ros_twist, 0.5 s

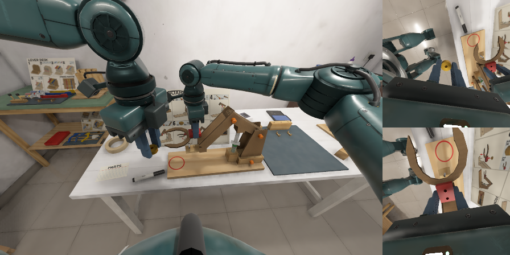R 487 -13 209, -1 -4 -100, 99 13 -2, 35. L 315 90 305, 1 -1 -100, 91 -41 2, 24. Base. Head 0 38. Camera 116 0 517, 79 0 -62, 0 -100 0

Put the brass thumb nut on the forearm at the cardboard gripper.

right_twist: {linear: {x: -0.002, y: 0.028, z: -0.064}, angular: {x: 0.00, y: 0.00, z: -0.02}}
right_gripper: {position: 0.000}
left_twist: {linear: {x: 0.000, y: 0.000, z: 0.000}, angular: {x: 0.00, y: 0.00, z: 0.00}}
left_gripper: {position: 0.000}
cmd_vel: {linear: {x: 0.000, y: 0.000}, angular: {z: 0.000}}
head: {pan: 0.00, tilt: 0.00}
